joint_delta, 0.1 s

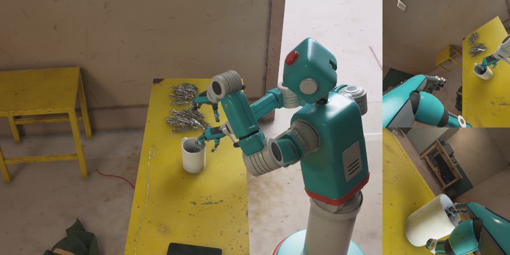R joints 93 -4 -92 85 29 -46 57, 397 197 596, 22 28 -93, 58 74 36, 42, tips 10 5 82, 15 57 83, 4 57 83, -6 26 43, -14 26 39. L joints 54 123 11 91 124 -97 7, 259 318 897, 0 0 -100, -100 0 0, 63, tips 10 8 81, 14 -69 82, 3 -70 83, -8 -70 80, -19 -69 68. Torso joints 25. Camera -598 1127 1857, 57 -50 -65, -67 -74 -2

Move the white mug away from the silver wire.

R495500498495495504499501t500501499i500500500m500500500r500500500l500500499
